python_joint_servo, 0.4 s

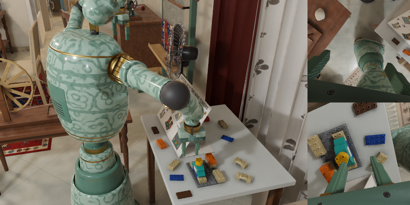R joints 60 105 -95 131 -130 64 140, 220 -452 134, -1 -1 -100, -83 56 1, 45. L joints 129 53 -86 121 -107 133 -156, 350 221 486, 1 1 -100, 1 -100 -1, 110. Torso joints 334. Base. Camera -530 -1102 932, 56 67 -49, 76 -65 -1
right.servo_j([1.048, 1.836, -1.664, 2.288, -2.269, 1.110, 2.444])
right.gripper.move(0.045)
left.servo_j([2.256, 0.927, -1.507, 2.105, -1.865, 2.315, -2.726])
left.gripper.move(0.110)
torso.move(0.334)
base.move(0.000, 0.000, 0.000)

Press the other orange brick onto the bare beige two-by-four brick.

right.servo_j([0.981, 1.766, -1.588, 2.343, -2.342, 1.168, 2.110])
